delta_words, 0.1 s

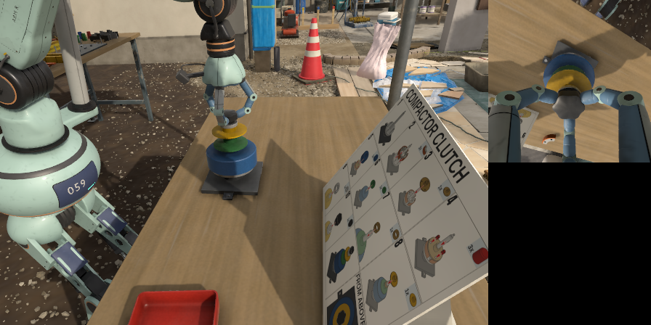R -56 311 704, 1 100 0, 22 0 98, 35, tips 0 -27 133, 22 13 132, -22 12 132. Base. Camera 480, -3 52 85, 100 6 0

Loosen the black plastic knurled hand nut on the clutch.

R left 1 up 1 near 2 tipnear 1 ccw 26 close 15t500511494i481490487m520490487 B500500500
